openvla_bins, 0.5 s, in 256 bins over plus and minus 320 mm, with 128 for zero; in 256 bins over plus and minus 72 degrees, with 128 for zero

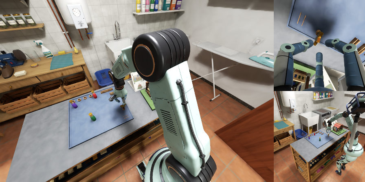R -113 78 704, 0 69 73, -46 -64 61, 33, tips 0 -25 146, 21 12 147, -21 12 147. Base. Camera 684, 0 -69 -73

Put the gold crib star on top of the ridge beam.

128 134 135 128 129 127 60 128 128 128 128 128 128 128 128 128 128 128 128
